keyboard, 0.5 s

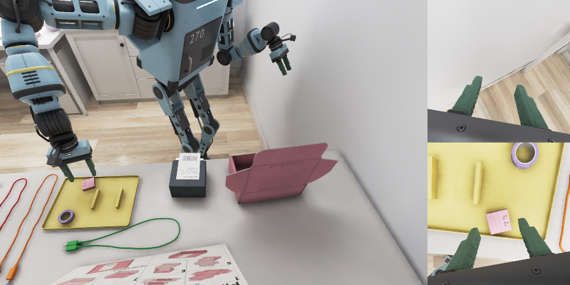R -443 628 418, 4 98 -20, -93 -4 -38, 58. L 384 576 1036, 51 79 -35, -57 0 -82, 50. Base. Camera 693, 1 74 67, 100 -1 0

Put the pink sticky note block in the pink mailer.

R> a1 f38 i2 l1
